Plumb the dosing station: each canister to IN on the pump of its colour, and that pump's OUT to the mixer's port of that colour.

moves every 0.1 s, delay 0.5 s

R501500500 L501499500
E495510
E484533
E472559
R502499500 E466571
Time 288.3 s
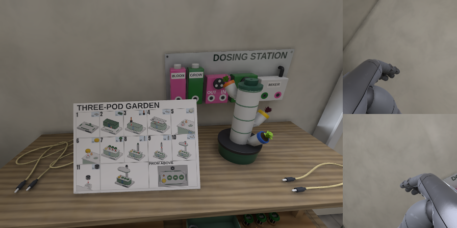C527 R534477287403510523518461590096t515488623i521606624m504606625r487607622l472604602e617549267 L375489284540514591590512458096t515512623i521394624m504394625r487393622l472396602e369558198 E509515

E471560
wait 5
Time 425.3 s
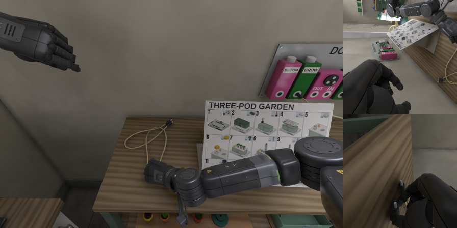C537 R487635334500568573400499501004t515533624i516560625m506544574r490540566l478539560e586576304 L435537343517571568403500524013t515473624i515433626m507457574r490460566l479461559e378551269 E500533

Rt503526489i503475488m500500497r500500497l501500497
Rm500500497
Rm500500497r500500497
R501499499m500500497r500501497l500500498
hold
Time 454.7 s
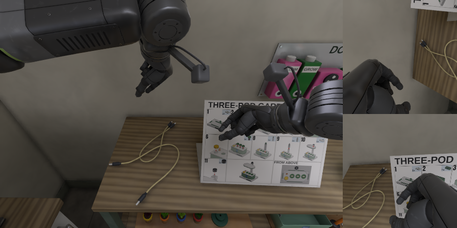C538 R535575326435576502523517596012t515527624i515566625m506543574r490540566l479539560e627567272 L481555341440579508458477412014t515473624i515432626m506457574r490460566l479461559e425517294 E500533

L476555501505488503500e497526507
L471552501506489504500e495523505
L465549501508489505500e491521503
L461545501510490506500
L459543501510490506500
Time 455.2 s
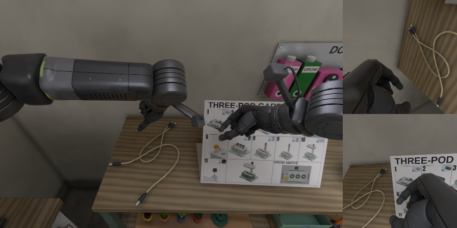C538 R535575326435576502523517596012t515527624i515566625m506543574r490540566l479539560e627567272 L477585340439579495480478405014t515473625i515432626m506457574r490460566l479461559e425529300 E500533

L462537501509491506500
L467532501508493505500
L477523501506495504500
L487511500
hold
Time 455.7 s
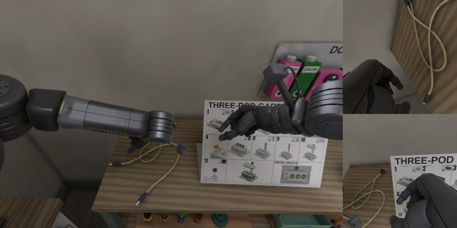C538 R535575326435576502523517596012t515527624i515566625m506543574r490540566l479539560e627567272 L460613341434574491502490401014t515473625i515432626m506457574r490460566l479461559e421544303 E500533

hold
L500499499
hold
hold
R498499499
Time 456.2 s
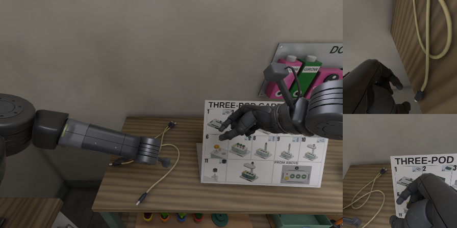C538 R535575326435576502523517596012t515527624i515566625m506543574r490540566l479539560e627567272 L448625341430571491512500401014t515473625i515432626m506457574r490460566l479461559e418551302 E500533

R497499499 L498500499
hold
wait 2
L498505499501500500500
L496512499
L494518499e502509501
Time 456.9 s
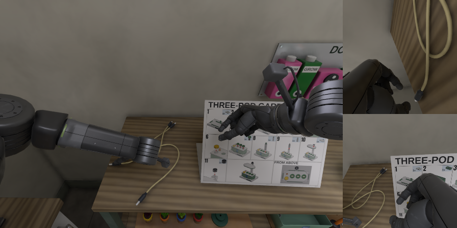C538 R535575326435576502523517596012t515527624i515566625m506543574r490540566l479539560e627567272 L448625341430571491512500401014t515473625i515432626m506457574r490460566l479461559e418551303 E500533

L494517499
L494515498
L496512498
L497506499
hold
hold
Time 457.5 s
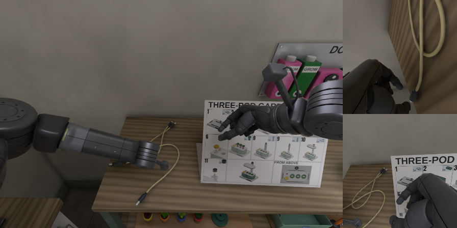C538 R535575326435576502523517596012t515527624i515566625m506543574r490540566l479539560e627567272 L446630341430571492512500401014t515473625i515432626m506457574r490460566l479461559e418554303 E500533

Lt500496500i500503500
L499499500t500494500i500505500
hold
Lt501494500i501505500
Lt501494500i501505500
R499499499 Li501505500
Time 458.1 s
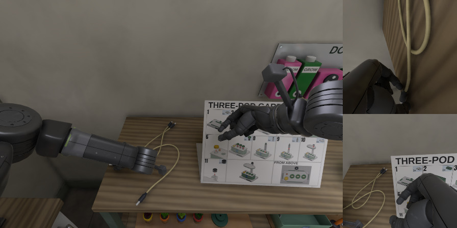C537 R535575326435576502523517596012t515527624i515566625m506543574r490540566l479539560e627567272 L445635341430571492512500401014t515473625i515432626m506457574r490460566l479461559e418556303 E500533

Lt500498500
Lt501489496i502512496m500500499r500500499l500500499
L499500499t502479491i503521491m500500497r500500497l500500498
Lt502482493i503518493l501500497
R499499499 Lt501487495i502513495m500500497r500500497
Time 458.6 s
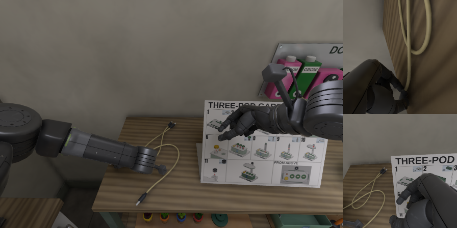C537 R535575326435576502523517596012t515527624i515566625m506543574r490540566l479539560e627567272 L445635341430571492512500401003t515465625i516438626m506457574r490460566l479461559e418556303 E500533

Lm500500497r500500497l501499497
Lm500500497
Lm500500497r500500497l500500498
Lm500500497r500499497l500500498
hold
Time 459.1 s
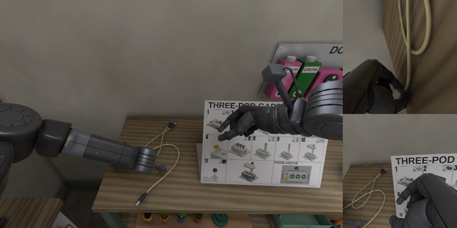C537 R535575326435576502523517596012t515527624i515566625m506543574r490540566l479539560e627567272 L445635341430571492512500401001t515464624i516440626m506457571r490460563l479461556e418556303 E500533

R498500500 L500498499m500500497r500499497l500499498
R492503503502499501500 L500491499
R485508507504499502500 L500480499
R479512510506498503500 L503468500501504501500m500499498r500499499l500499499
R476514512507498503500 L508458501501509501500e496471496
R477513512507498503500 L513451503501514501500e495465494
R479511511506498503500 L517445504502518501500r499498499e493461491
R481511510506498503500 L518444504502520502500e492463489
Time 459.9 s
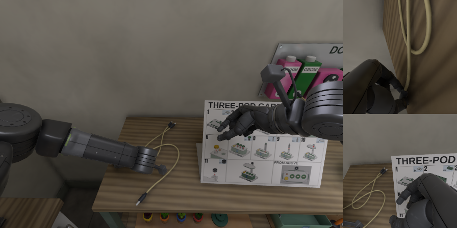C537 R533576327434575503522515596012t515527624i515566625m506543574r490540566l479539560e625569274 L445633341430571492512500401001t515464624i516440625m506456565r490459557l479460552e417554302 E500533

R483510509505499503500 L519443505502520502500e491465487
R488506505503499502500 L518444505502520502500e489465484
L519444505502520501500e488469483
R499499500501500500500 L518443504502521501500e487470480
R500498499 L518442504502520501500e486474480
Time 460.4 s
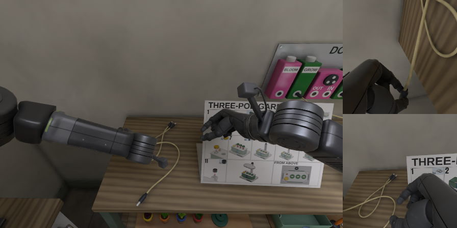C538 R522582333430571508518507598012t515527624i515566625m506543574r490540566l479539560e620576279 L451611343429569509491503400001t515464624i516440625m506455563r490457556l478459551e415538299 E500533

L517444504502520502500t502484495i503516495e486477480
L517444505502520502500t502481493i503519493e487480480
L517444506503521501500t503479492i504521491e486483480
L517443505502521501500t503477490i504524489e487485481
L515442505502520501500t503474489i505527488e489487482
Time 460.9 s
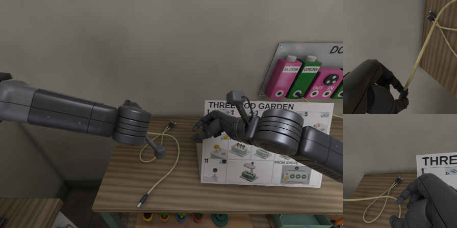C538 R518585335428569510516503599012t515527624i515566625m506543574r490540566l479539560e618579280 L460586347433567533460505408001t515464624i516440625m506455563r489457556l478459551e410525292 E500533

L514442504502519501500t504473488i503527487e492488484
L514443504502519501500e494490487
L513441504502519502500t507473488e496491489
L511441503502518502500e499492492
L509442503502517501500e501494495
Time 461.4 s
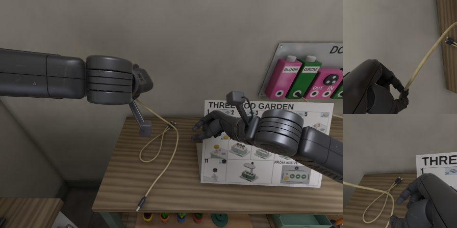C537 R518585336428569510516503599012t515527624i515566625m506543574r490540566l479539560e618579280 L469558351447563556431506428000t515463624i518441626m506455563r489457556l478459551e404515282 E500533

L508440502502516501500e505492497
L507441502502516501500e508493500
L505440501502515501500t508473488e512492502
L504444500502514501500e514493504
L502452500502511501500e515493504
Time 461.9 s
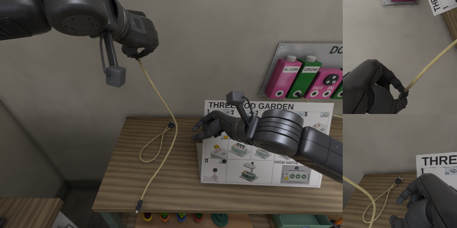C538 R518585336428569510516503599012t515527624i515566625m506543574r490540566l479539560e618579280 L477527355468560573410505456000t513463624i517441626m506455563r489457556l478459551e402509275 E500533

L502461500502509501500
L501469500501507501500
L501473499501506501500
L501476499501505501500
L501477499501505500500
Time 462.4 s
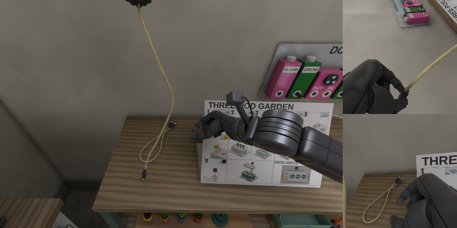C537 R518585336428569510516503599012t515527624i515566625m506543574r490540566l479539560e618579280 L481501356485558580403505478000t514463624i517441626m506455563r489457556l478459551e406506276 E500533

L501484498
L500493499
Lt505476490i503524489
Lt505484494i502516494m500499499
Lt504488496i500513495
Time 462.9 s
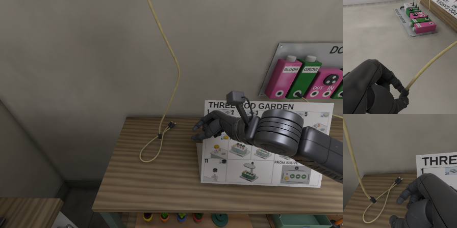C538 R518585335428569510516503599012t515527624i515566625m506543574r490540566l479539560e618579280 L482484357495556583400503492000t516463624i517441625m506455563r489457556l478459551e415503278 E500533

hold
hold
Li502513496
hold
hold
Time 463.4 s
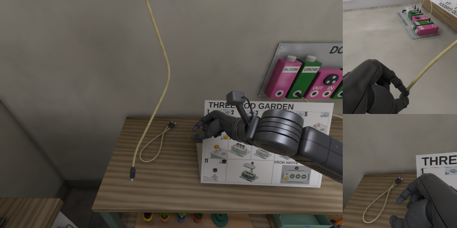C538 R518585335428569510516503599012t515527624i515566625m506543574r490540566l479539560e618579280 L483481357497556583400504494001t516464624i518441626m506455563r489457556l478459551e416502279 E500533

Lt500487496
hold
hold
hold
hold
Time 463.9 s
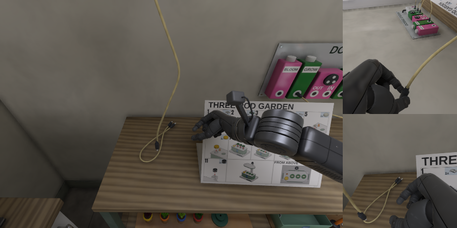C538 R518585335428569510516503599012t515527624i515566625m506543574r490540566l479539560e618579280 L483481357497556583400504493002t518464624i516440626m506454562r489457556l478459551e416502279 E500533

hold
hold
hold
hold
Lt499488496i502514495
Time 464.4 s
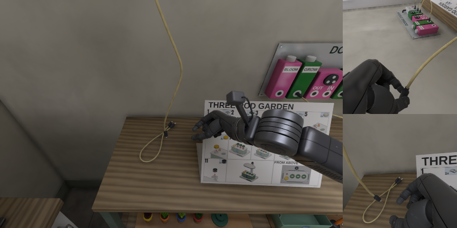C538 R518585335428569510516503599012t515527624i515566625m506543574r490540566l479539560e618579280 L483481357497556583400504493002t517464624i515440626m506454562r489457556l478459551e416502279 E500533

hold
hold
hold
hold
hold
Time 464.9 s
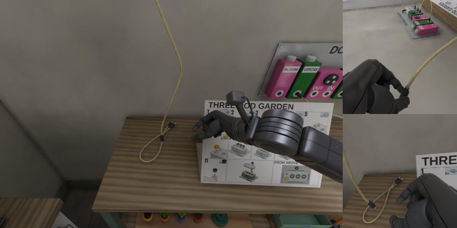C538 R518585335428569510516503599012t515527624i515566625m506543574r490540566l479539560e618579280 L483481357497556583400504493002t517464624i515440626m506454562r489457556l478459551e416502279 E500533

hold
hold
hold
hold
hold
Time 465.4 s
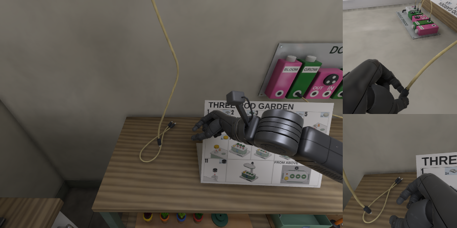C538 R518585335428569510516503599012t515527624i515566625m506543574r490540566l479539560e618579280 L483481357497556583400504493002t515464624i516440626m506454562r489457556l478459551e416502279 E500533

hold
hold
hold
hold
hold
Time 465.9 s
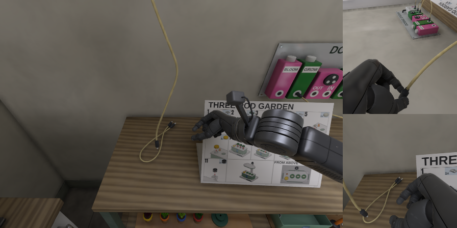C538 R518585335428569510516503599012t515527624i515566625m506543574r490540566l479539560e618579280 L483481357497556583400504493002t515464624i516440626m507454562r489457556l478459551e416502279 E500533

hold
hold
hold
hold
hold
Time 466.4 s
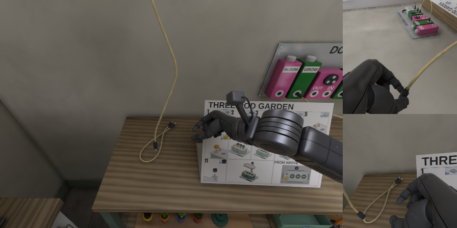C538 R518585335428569510516503599012t515527624i515566625m506543574r490540566l479539560e618579280 L483481357497556583400504493002t515464624i516440626m506454562r489457556l478459551e416502279 E500533

hold
hold
hold
hold
hold
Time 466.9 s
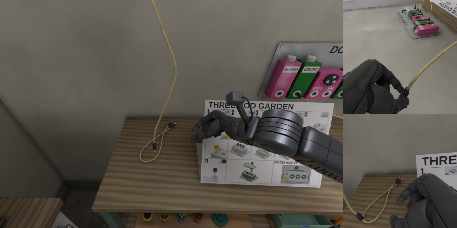C538 R518585335428569510516503599012t515527624i515566625m506543574r490540566l479539560e618579280 L483481357497556583400504493002t515464624i516440626m506454562r489457556l478459551e416502279 E500533

hold
hold
hold
hold
hold
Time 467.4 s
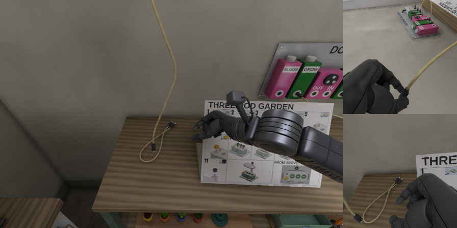C538 R518585335428569510516503599012t515527624i515566625m506543574r490540566l479539560e618579280 L483481357497556583400504493002t515464624i516440626m506454562r489457556l478459551e416502279 E500533

hold
hold
hold
hold
hold
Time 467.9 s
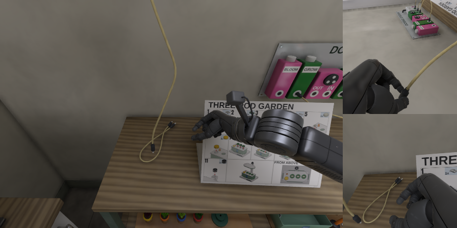C538 R518585335428569510516503599012t515527624i515566625m506543574r490540566l479539560e618579280 L483481357497556583400504493002t515464624i516440626m506454562r489457556l478459551e416502279 E500533

R489505499t500497500i500503500
R477512499
R463521499
R455525499e466521524
R450527498e461522524
R451525499501500501500e459522520
R458521500
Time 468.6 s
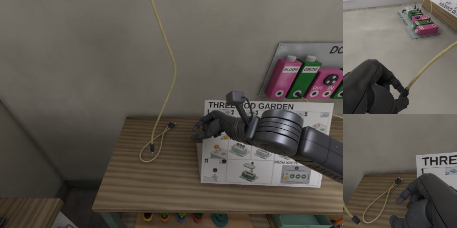C537 R516586335428569510516503599014t515526624i515567625m506543574r490540566l479539560e615581283 L483481357497556583400504493002t515464624i516440626m506454562r489457556l478459551e416502279 E500533

R467515502
R476509502
R484505502
R492503501
hold
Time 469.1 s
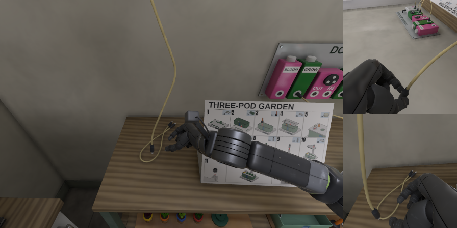C538 R494599335428568510516503599017t515525624i515569625m506543574r490540566l479539560e597592292 L483481357497556583400504493002t515464624i516440626m506454562r489457556l478459551e416502279 E500533

R500499499
hold
hold
hold
hold
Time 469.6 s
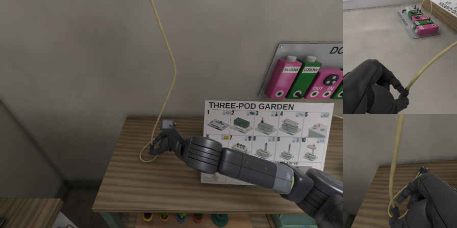C538 R485603336428568510516503599017t515525624i515569625m506543574r490540566l479539560e590595294 L483481357497556583400504493002t515464624i516440626m506454562r489457556l478459551e416502279 E500533

R501498499
hold
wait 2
Rt501503500i500497500
R499499498499499500500t501505500i500495500
Rt500505500
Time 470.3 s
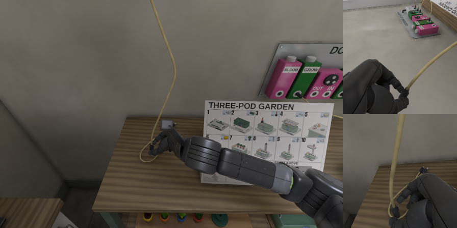C538 R485603336428568510516503599017t515525624i515569625m506543574r490540566l479539560e590595294 L483481357497556583400504493002t515464624i516440626m506454562r489457556l478459551e416502279 E500533

R499499499t500504500i500495500 Lt500488496i503515495
Rt500504500i500495500
Ri500495500
Rt500504500i501495500
Rt500504500i501495500
Rt499500500i500498500
R500497499t501510497i502489496m500500498r500500498l500500499 L500499498500500501500
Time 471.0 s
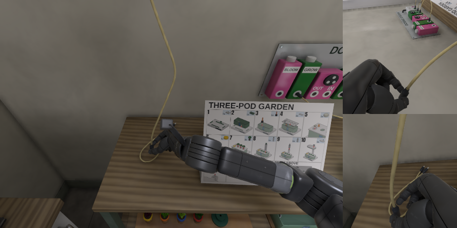C537 R484603336428568509515504599008t515530624i515563626m506543574r490540566l479539560e590595295 L483481357497556583400504493002t515464624i516440626m506454562r489457556l478459551e416502279 E500533

R501490499502499498500t502520492i503479491m500500497r500500497l501500497 L498500500500500502500
R504480499504498497500t503528488i505474487m500500497 L496501501500499502500
R509469500508494493500m500500497r500500497e508475509 L495502502500499503500t503488496i501514495
R514461501513491489500t503527488i505474487m500500497r500500497l501500497e514465509 L494502502500499503500
R518455503517488485500m500500497 L494502502500498504500
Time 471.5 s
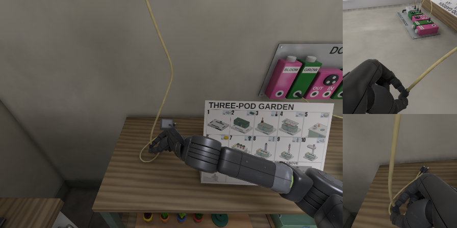C537 R484603336428568509515504599004t515532625i516559626m506543574r490540566l479539560e590594295 L483481357497556583400504493002t514464624i517440626m506454562r489457556l478459551e416502279 E500533

R519452502518487484500m500500497r500500497 L492503503500498504500
R520452502518487484500m500500497r500500497l500500498 L491504504500498505500
R520452502518487485500 L489505505499498506500
R519452502518487485500m500500497r500501497l500501498e519462495 L488506506499497507500
R519452503518487484500 L487507506500497507500
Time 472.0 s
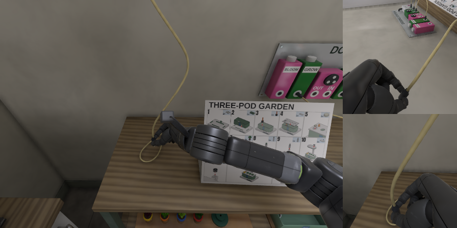C538 R488592336433573511508492599001t515534624i516557625m507544570r490540562l479539556e592586298 L481482358494556583400500493002t514464624i516441626m506454562r489457556l478459551e416502279 E500533

R518453505518487484500 L486508507500496508500
R517456507518487484500t504527489m500501498r499501499l500501499 L484509508499496509500e502499498
R516456509518486484500 L484509509499496509500e503498499
R515457512518486484500 L484508508500497509500e501499499
R513458514518487485500r500502499l500501499 L484508508500497509500
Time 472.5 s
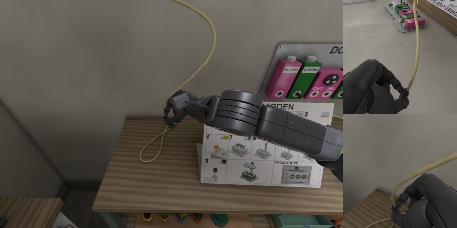C538 R498570339450583523481463591001t515535624i517557625m507544566r491540559l479539553e601567298 L475485361485556582401491489002t515464624i516441626m506454562r489457556l478459551e417502279 E500533

R512460517519487485500 L483509508500496509500
R511461520519487484500 L484509508499496508500
R510462523518487484500 L484510508499496509500
R509463526518487484500 L483509509500496509500
R508464528518487484500 L484509509500497509500
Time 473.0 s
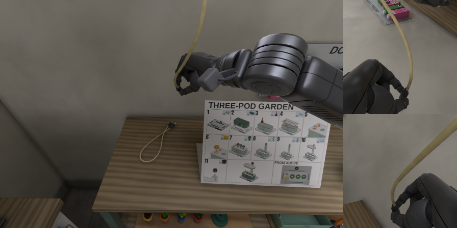C538 R507546345467584542447446565002t515534624i517557625m507545563r490541557l479541552e607550294 L466490365471553580405475483002t515464624i516441626m506454562r489457556l478459551e417502279 E500533

R508465530519487484500 L484508508500497508500
R506465531519487484500 L485508507499497508500
R507466532519487484500 L486507506500497507500
R507466532519487484500 L488507506500497507500
R507467532519487484500 L489505505500497506500
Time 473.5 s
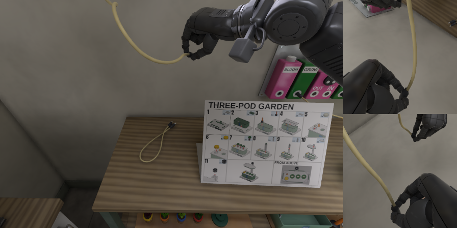C538 R512529355475577559424447537002t515534624i517557625m507545563r490543556l478542551e606543294 L459495369460549577410462477002t515464624i516441626m506454562r489457556l478459551e418502279 E500533

R506468530518487485500 L490505504499498505500
R506472525515489487500 L491504504500498504500
R505478520512492490500 L492504503500498504500
R503487511508496494500t505527488 L495501501
hold
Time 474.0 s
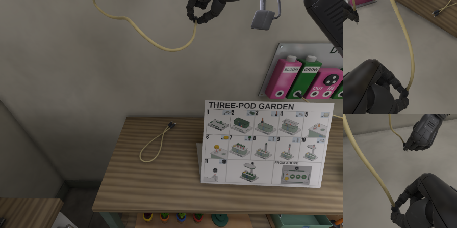C538 R516510374478559578406465500002t515535624i517557625m507545563r490543556l478542551e593536300 L450499374449543574418449473002t515464624i516441626m506454562r489457556l478459551e418503281 E500533

R501498499501500499500
hold
hold
hold
hold
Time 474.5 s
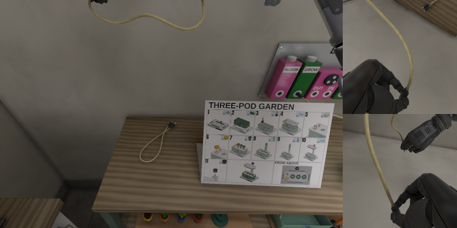C538 R518499385475546585403483480002t516534624i517557625m507545563r490543556l478542551e583530302 L447501376444541572422444471002t515464624i516441626m506454562r489457556l478459551e419504281 E500533

hold
L501499498
hold
R500499498
hold
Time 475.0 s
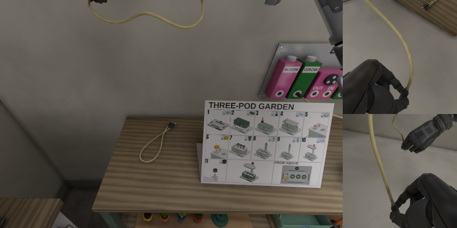C538 R518499385475546585403484480001t517535624i517557625m507545563r490543556l478542551e582529302 L447501376444541572422444471002t515464624i516441626m506454562r489457556l478459551e418504281 E500533

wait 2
B500498500
B500493499
B501487499
B501482499
B501477499
B501471498
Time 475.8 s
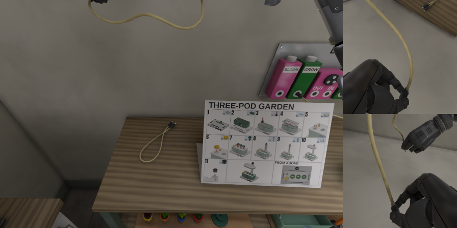C538 R518499385475546585403484480001t517535624i517557625m507545563r490543556l478542551e583530302 L447501375444541572422445471002t515464624i516441626m506454562r489457556l478459551e419504281 E500533

B501466497
Rt502527488 B501463497
B501458497
B502453497
B502449496
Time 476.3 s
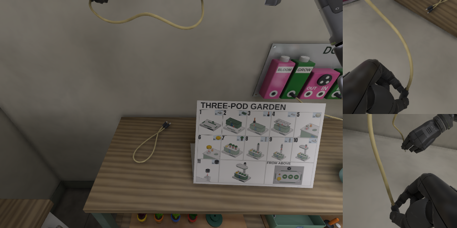C538 R518499385475546585403484481001t517535624i517557625m507545563r490543556l478542551e583530302 L447501375444541572422445471002t515464624i516441626m506454562r489457556l478459551e419504281 E500533

B502446496
B502442495
B502439496
B502436495
B502433495
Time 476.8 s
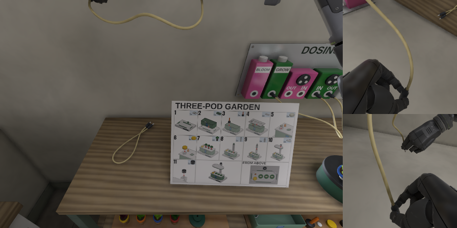C538 R518499385475546585403484480001t517535624i517557625m507545563r490543556l478542551e581530302 L447501375444541572422445471002t515464624i516441626m506454562r489457556l478459551e416504281 E500533

B502431495
B503430495
B503428495
B503428494
B502426494
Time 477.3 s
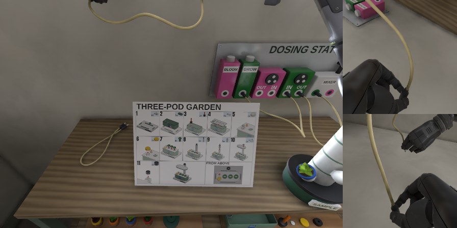C538 R518499385475546585403484481001t517535624i517557625m507545563r490543556l478542551e583529302 L447501375444541572422445471002t515464624i516441626m506454562r489457556l478459551e419504281 E500533

B502426495
B502427495
B503426495
B503427494
B502429495
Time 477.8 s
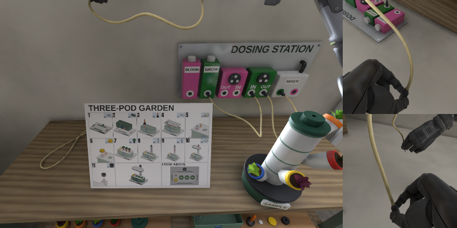C538 R518499385475546585403484480001t517535624i517557625m507545563r490543556l478542551e579529302 L447501375444541572422445471002t515464624i516441626m506454562r489457556l478459551e415504281 E500533

B502431495
B502433495
B502435495
B502438495
B502441496
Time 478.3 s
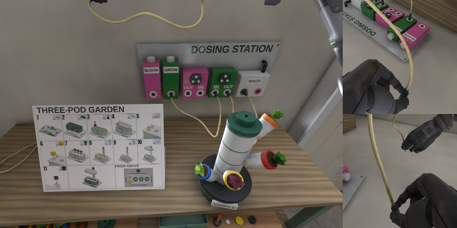C538 R518499385475546585403484481001t517535624i517557625m507545563r490543556l478542551e579530302 L447501375444541572422444471002t515464624i516441626m506454562r489457556l478459551e414504281 E500533

B502445496
B502449496
B502453496
B502458497
Rt501527489 B502462498
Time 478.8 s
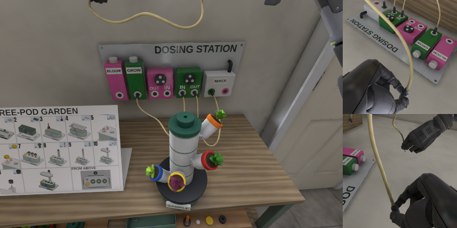C538 R518499385475546585403483480001t517535624i517557625m507545563r490543556l478542551e582530302 L447501375444541572422444471002t515464624i516441626m506454562r489457556l478459551e418504281 E500533

B501466498
B501470498
B501476498
B501481498
B500487499
